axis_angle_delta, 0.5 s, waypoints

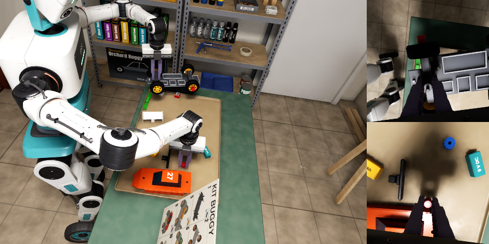R 507 -265 39, 0 2 -100, 96 -27 0, 17. L 429 175 154, 0 0 -100, 100 0 0, 17. Base. Camera 334 -836 901, 17 67 -72, 98 -15 9

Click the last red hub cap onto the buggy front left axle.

right position: -2.7 10.8 4.6; rotation: 0.98 -0.05 0.18 30.0; gripper: 0.0
left position: 0.0 -0.1 0.1; rotation: 0.05 -1.00 -0.02 0.6; gripper: 0.0
base: 0.0 0.0 0.0
